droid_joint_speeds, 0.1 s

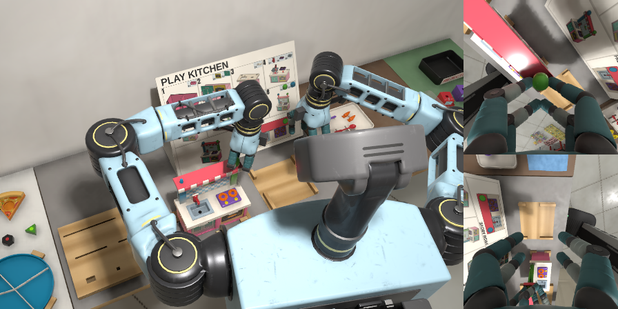R joints 80 38 -73 105 -95 103 48, 453 -124 221, -1 0 -100, -96 -29 1, 51, tips 19 -34 130, 19 34 131, -19 34 131, -19 -34 131. L joints 89 26 -90 103 89 -90 -130, 426 41 181, 0 0 -100, 89 -46 -1, 18, tips 19 17 130, 19 -18 131, -19 -6 127, -19 6 127. Torso joints 702. Base. Camera -221 255 1109, 58 -16 -80, -18 -98 7

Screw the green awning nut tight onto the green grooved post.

[0.00, 0.00, 0.00, 0.00, 0.00, 0.00, 0.00, 0.53, 0.000, 0.000, 0.000, 0.000, 0.000, 0.000, 0.000, 0.000, 0.000, 0.000, 0.000, 0.000, 0.00, -0.01, 0.00, 0.01, -0.01, -0.01, -0.18, 0.97, 0.000, 0.000, 0.000, 0.000, 0.000, 0.000, 0.000, 0.000, 0.000, 0.000, 0.000, 0.000, 0.000, 0.000, 0.000, 0.00]
